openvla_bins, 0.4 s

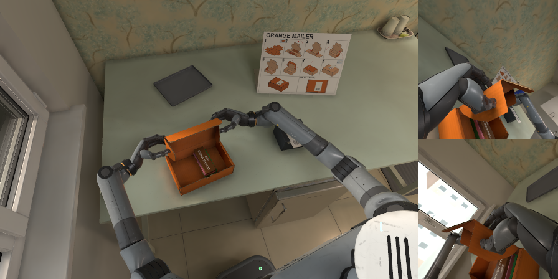R 32 -51 946, -72 58 -38, -69 -62 37, 30, tips 16 25 123, 26 71 125, 6 72 125, -15 70 121. L -160 25 893, 99 -10 10, 14 85 -51, 27, tips 17 -27 123, 26 -69 124, 6 -71 125, -15 -74 121. Base. Camera 1938, 2 -55 -84

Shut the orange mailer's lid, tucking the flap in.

134 139 125 163 119 132 114 129 122 129 128 131 128 128 130 128 128 131 128 133 139 125 158 112 139 105 127 134 129 128 124 128 128 124 128 128 127 128 128 128 128
